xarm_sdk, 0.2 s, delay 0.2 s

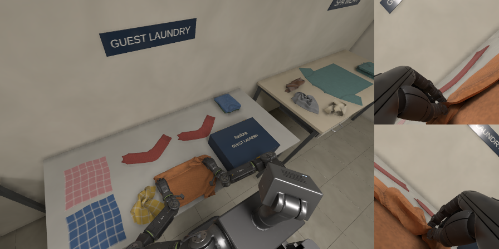R 485 -105 31, 64 4 -77, 76 5 64, 0, tips 13 38 104, 19 48 106, 2 45 105, -11 45 102, -25 47 93. L 501 206 28, 64 0 -77, -77 0 -64, 0, tips 14 -37 105, 19 -48 106, 3 -44 104, -11 -45 103, -25 -47 93. Base. Camera 86 314 1116, 54 -34 -77, -49 -87 5
right.set_servo_cartesian([485.5, -104.6, 30.6, 140.0, 0.1, 93.8])
right.set_gripper_position(0)
right.move_thumb(12.6, 37.8, 104.1)
right.move_index(18.6, 48.0, 106.2)
right.move_middle(2.3, 45.2, 105.5)
right.move_ring(-10.7, 44.6, 102.3)
right.move_little(-24.6, 47.3, 92.6)
left.set_servo_cartesian([501.1, 206.3, 27.7, -139.9, 0.1, -90.0])
left.set_gripper_position(0)
left.move_thumb(14.5, -36.7, 104.7)
left.move_index(18.9, -48.3, 106.3)
left.move_middle(3.2, -43.9, 104.3)
left.move_ring(-11.2, -44.9, 102.6)
left.move_little(-24.9, -47.4, 92.7)
base.move(0.0, 0.0, 0.0)

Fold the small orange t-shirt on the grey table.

right.set_servo_cartesian([485.4, -104.4, 30.0, 140.0, 0.1, 93.8])
right.set_gripper_position(265)
right.move_thumb(12.7, 21.4, 103.9)
right.move_index(17.6, 57.6, 105.3)
right.move_middle(3.6, 57.1, 105.1)
right.move_ring(-10.1, 57.6, 102.3)
right.move_little(-23.1, 59.0, 91.9)
left.set_servo_cartesian([502.0, 206.5, 28.0, -139.9, 0.1, -90.0])
left.set_gripper_position(253)
left.move_thumb(12.8, -22.1, 104.3)
left.move_index(17.9, -56.3, 104.9)
left.move_middle(3.4, -57.0, 105.0)
left.move_ring(-10.7, -57.0, 102.1)
left.move_little(-22.9, -58.6, 91.3)
